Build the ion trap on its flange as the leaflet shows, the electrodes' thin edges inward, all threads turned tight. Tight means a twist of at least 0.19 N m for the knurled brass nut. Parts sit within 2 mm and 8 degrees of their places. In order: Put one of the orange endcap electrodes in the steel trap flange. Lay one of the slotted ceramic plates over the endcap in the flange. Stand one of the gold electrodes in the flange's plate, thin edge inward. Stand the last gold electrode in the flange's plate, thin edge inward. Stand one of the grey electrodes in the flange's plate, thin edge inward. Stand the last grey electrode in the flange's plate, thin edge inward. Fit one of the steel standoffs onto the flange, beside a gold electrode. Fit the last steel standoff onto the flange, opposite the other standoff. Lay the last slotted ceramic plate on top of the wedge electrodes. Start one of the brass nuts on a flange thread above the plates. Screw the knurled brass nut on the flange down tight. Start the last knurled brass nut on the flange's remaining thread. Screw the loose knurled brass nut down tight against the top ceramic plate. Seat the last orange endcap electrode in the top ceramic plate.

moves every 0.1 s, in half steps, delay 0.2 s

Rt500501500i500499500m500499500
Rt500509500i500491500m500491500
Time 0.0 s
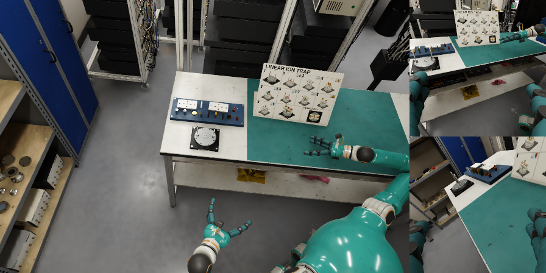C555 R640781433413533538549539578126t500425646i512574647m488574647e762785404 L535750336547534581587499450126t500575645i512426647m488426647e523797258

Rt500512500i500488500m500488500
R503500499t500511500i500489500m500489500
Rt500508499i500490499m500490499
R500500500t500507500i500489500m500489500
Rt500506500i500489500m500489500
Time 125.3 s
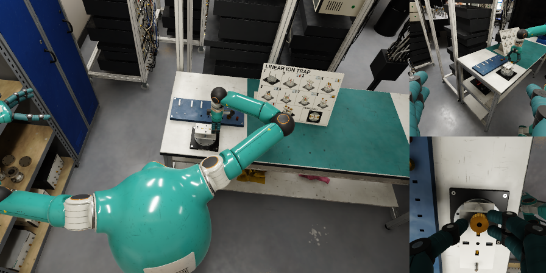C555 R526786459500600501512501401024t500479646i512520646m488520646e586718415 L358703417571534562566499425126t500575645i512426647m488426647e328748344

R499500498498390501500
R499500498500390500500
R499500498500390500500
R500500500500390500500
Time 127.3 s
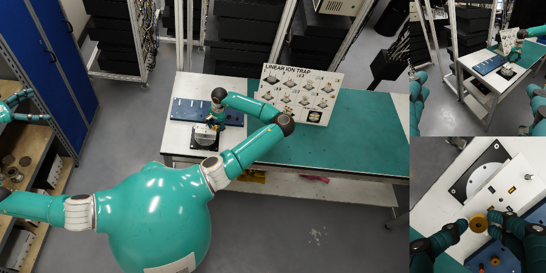C555 R527786459500600501431500572025t500479646i512520646m488521646e586719414 L358703417571534562566499425126t500575645i512426647m488426647e328748344

R500500500500502500500t500506499i500496500m500495500
hold
R500500500500502500500t500499500i500496500m500496500
R500500500500510500500t500502500i500500501m500499500
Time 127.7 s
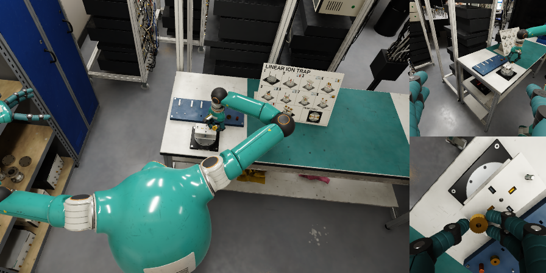C555 R527786459500600501431500572019t500482645i512518646m488517647e586719414 L358703417571534562566499425126t500575645i512426647m488426647e328748344

R498500501500548500500t500505498i500498499m500497499
R499500498500588500500t500509497i500496498m500495498
R497500499502604499500t500510497i500495498m500494498
R497498499502608499500t500509497m500494498e498494501
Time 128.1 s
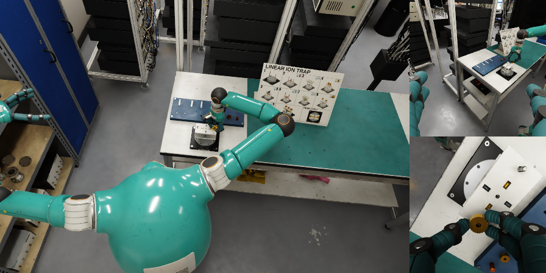C555 R527786459500600501451500587018t500482646i512517646m488516647e586719414 L358703417571534562566499425126t500575645i512426647m488426647e328748344

R498498501501610502500i500495499
R496498502501610502500
R496498502500610500500
R499500503500610500500
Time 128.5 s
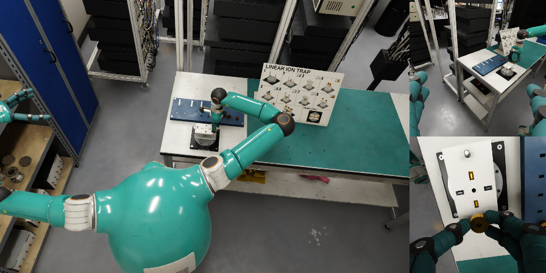C555 R526786458500600501530499595016t500483645i512517646m488516647e586718414 L358703417571534562566499425126t500575645i512426647m488426647e328748344

R499500503502610499500
R499498503502610499500
R499498503500610500500
R499500503501610502500e496496502
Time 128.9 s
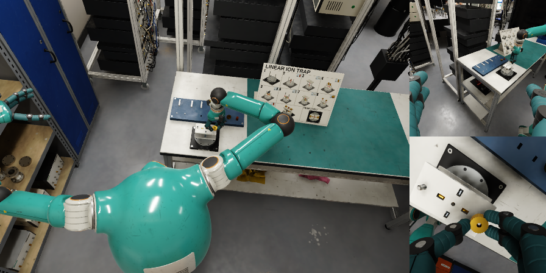C555 R526786459501600501590499543016t500483645i512516646m488516647e586719415 L358703416571534562566499425126t500575645i512426647m488426647e328748344

R499500503502610499500
R501498502502610499500
R501498502500610500500
R501498502500610500500
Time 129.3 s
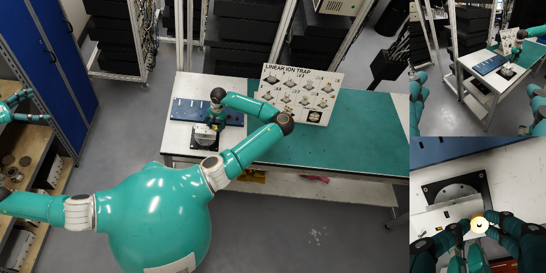C555 R526786459501600501593500463016t500483645i512517647m488516647e585718415 L358703417571534562566499425126t500575645i512426647m488426647e328748344

R501500502500610500500
R503498501502610499500
R503498501502610499500e499490498
R502500499500610500500
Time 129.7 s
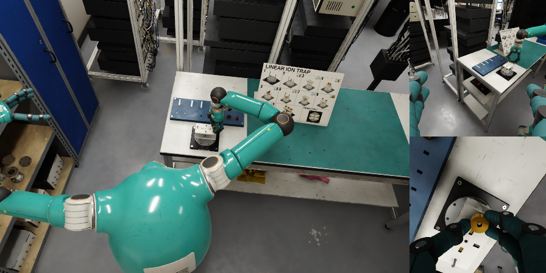C555 R526786459500600501535500406016t500483645i512517647m488516647e585719415 L358703417571534562566499425126t500575645i512426647m488426647e328748344

R502498499501610502500
R502498499501610502500
R502498499500610500500
R501498497500610500500
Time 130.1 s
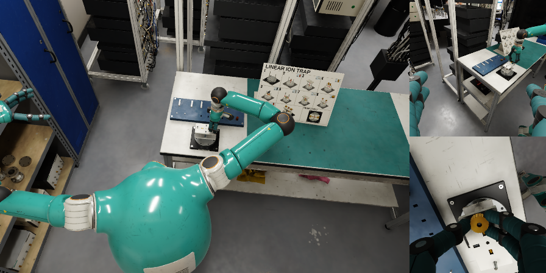C555 R526786459500600501455501411016t500483645i512517647m488516647e585717415 L358703417571534562566499425126t500575645i512426647m488426647e328748344

R499498498502608499500
R499498498500610500500
R499498498500610500500
R499498498500602500500
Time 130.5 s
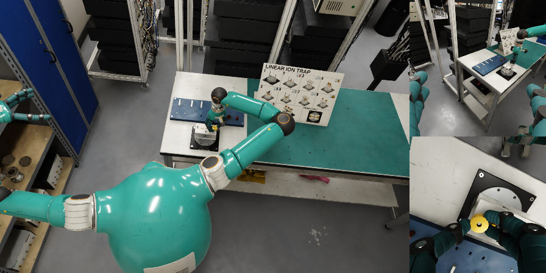C555 R527786459500600501404501472016t500483645i512517647m488516647e586718414 L358703417571534562566499425126t500575645i512426647m488426647e328748344

R499498498500564500500
hold
hold
hold
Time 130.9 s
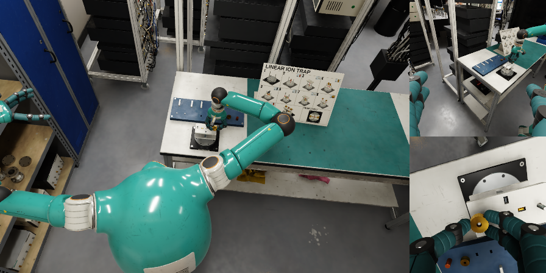C555 R527786459500600500405500531016t500483645i512517647m488516647e586718414 L358703417571534562566499425126t500575645i512426647m488426647e328748344

Rt500504499i500497499m500496499
R498498501500492500500t500501500i500499500m500499500
R498498501500454500500t500499500i500502500m500502500
R498498501500412500500t500498500i500503500m500503500e500496500
R500500500500394500500t500498499i500503500m500504500
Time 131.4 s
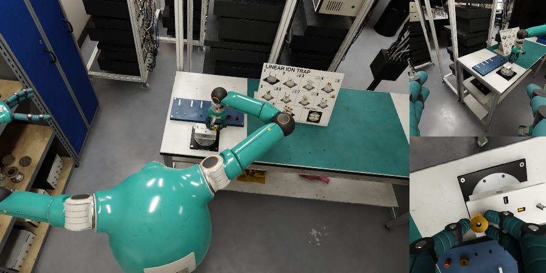C555 R527786459500600501403500524018t500482646i512517647m488516647e586718414 L358703417571534562566499425126t500575645i512426647m488426647e328748344

R501500502500390500500t500498499
R501500502500390500500
R498500501500390500500
R498500501499392498500
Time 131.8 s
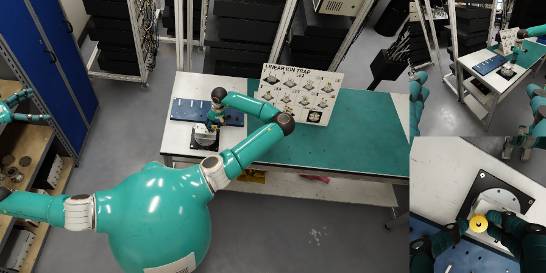C555 R527786459500600501415501448023t500479645i512520647m488520647e586717414 L358703417571534562566499425126t500575645i512426647m488426647e328748344

R498500501499390498500
R498500501500390500500e498496501
R500500500500390500500
R499500498500390500500
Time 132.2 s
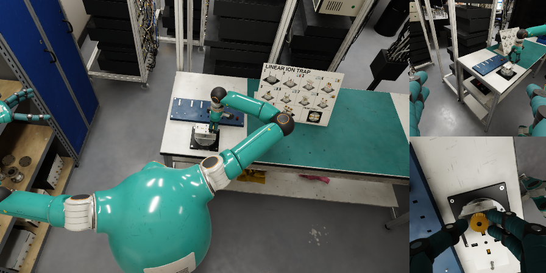C555 R526786459500600501480501402024t500479645i512520647m488520647e585718415 L358703417571534562566498425126t500575645i512426647m488426647e328748344

R499502498497390499500
R497500499498390501500
R498500501500390500500
R499500498500390500500
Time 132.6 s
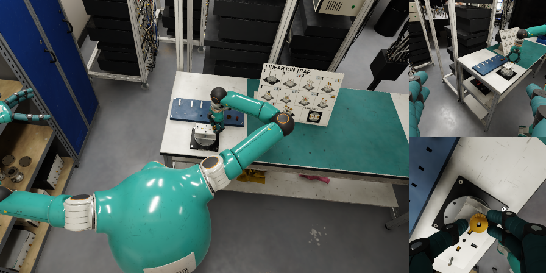C555 R526786459500600500559500419024t500479645i512520647m488520647e585718415 L358703417571534562566499425126t500575645i512426647m488426647e328748344

R501500497500390500500
R501500497500390500500e499494498
R500498500500392500500
R500498500500392500500
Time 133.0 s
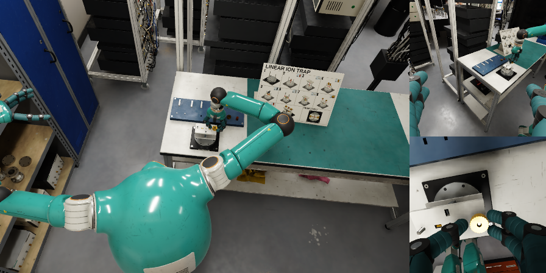C555 R526786459500600501599500489024t500479645i512520647m488520647e586719415 L358703417571534562566499425126t500575645i512426647m488426647e328748344

R501502497500390500500
R501500497500390500500
R502500499499390498500
R500500500499390498500
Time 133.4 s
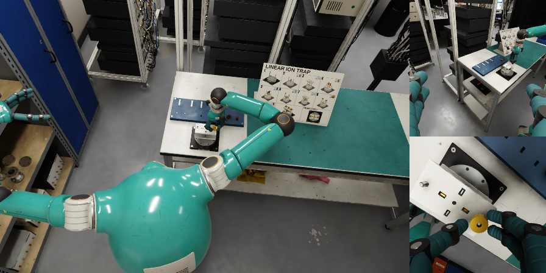C555 R526786459500600501576499565024t500479645i512520647m488520647e586718414 L358703417571534562566498425126t500575645i512426647m488426647e328748344

R500500500498390501500
R503500501498390501500
R503500501500390500500e501494497
R502500499500390500500
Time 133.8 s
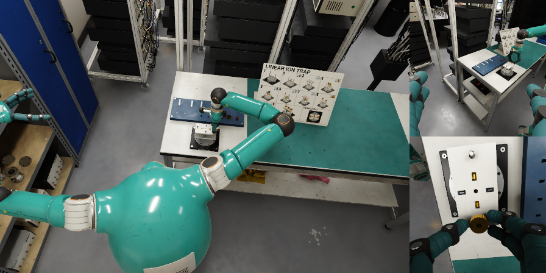C555 R526786459500600501504499600024t500479645i512520647m488520647e586719415 L358703417571534562566498425126t500575645i512426647m488426647e328748344

R500498500500398500500
R501500502500436500500
hold
hold
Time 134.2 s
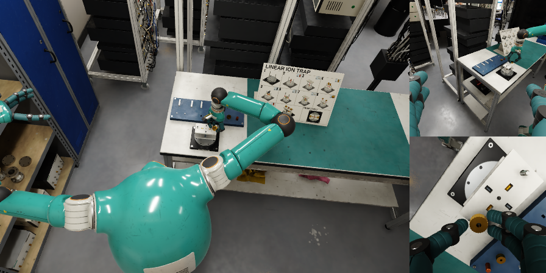C555 R526786459500600501434499575024t500479645i512520647m488520647e586718414 L358703417571534562566499425126t500575645i512426647m488426647e328748344

hold
Rt500504501i500494500m500494500
R500500500500502500500
Rt500505500
R500500500500510500500t500502499i500499499m500499499
R499500498500548500500t500505497i500497498m500497498
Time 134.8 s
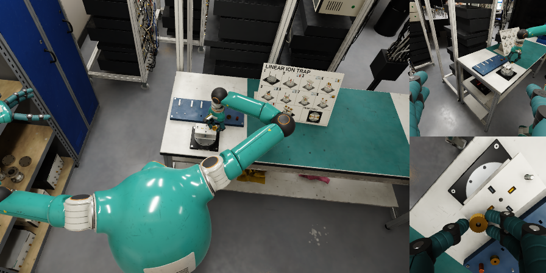C555 R527786459500600501431499572019t500481646i512517647m488517647e586719414 L358703417571534562566499425126t500575645i512426647m488426647e328748344

R499500498500588500500t500508496i500494497m500494497
R497500499500606500500t500508497
R497498499500608500500i500494498
R498498501500608500500m500494498
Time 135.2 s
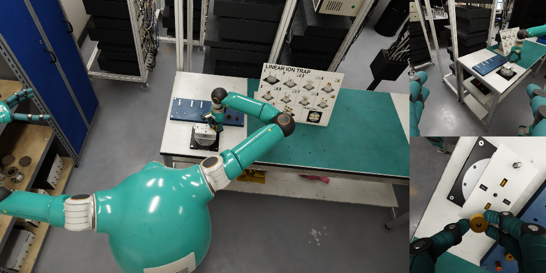C555 R527786459500600501460499592017t500482645i512516646m488516646e586719414 L358703417571534562566499425126t500575645i512426647m488426647e328748344

R498498501502610499500e498492501
R498498501502610499500
R498498501500610500500
R498498501501610502500
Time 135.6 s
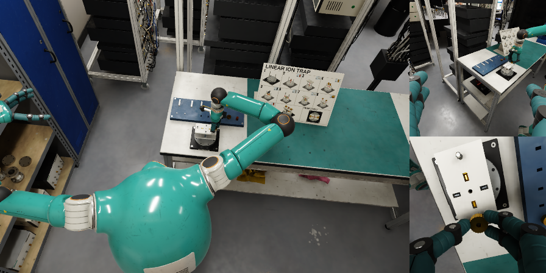C555 R526786459500600501540499592016t500482645i512516646m488516646e586718415 L358703417571534562566499425126t500575645i512426647m488426647e328748344

R498498501503610501500
R499498503502610499500
R499498503500610500500
R499498503500610500500
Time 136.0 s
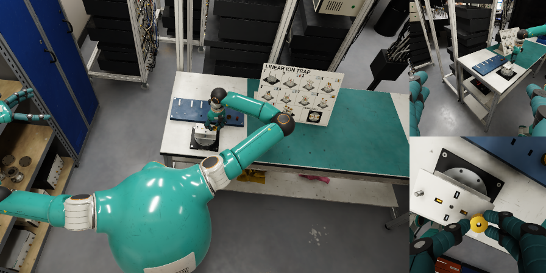C555 R526786459500600501594499533016t500482645i512516646m488516646e586718415 L358703417571534562566499425126t500575645i512426647m488426647e328748344

R499498503500610500500
R501498502500610500500
R501498502502610499500
R501498502502610499500e501490497
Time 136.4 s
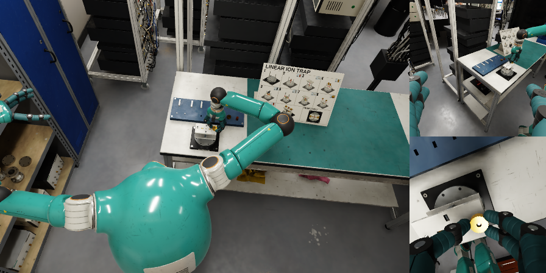C555 R526786459500600501588500453016t500483645i512516646m488516646e585719415 L358703417571534562566499425126t500575645i512426647m488426647e328748344

R501498502501610502500
R501498502501610502500
R503498501500610500500
R502498499500610500500
